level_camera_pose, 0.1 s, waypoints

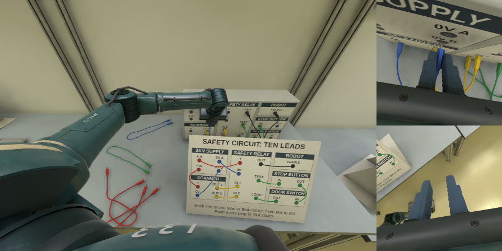R 510 222 7, 19 91 38, 90 -1 -43, 22. L 104 412 521, 1 86 51, 100 0 -2, 10. Base. Head 26 40. Camera 583, 0 64 77, 100 0 0
R627555252519591538590499457022 L526603380501586551600500498010 B500500500 E500500

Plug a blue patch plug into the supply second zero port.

R628555252 L526603381501586551600500498000
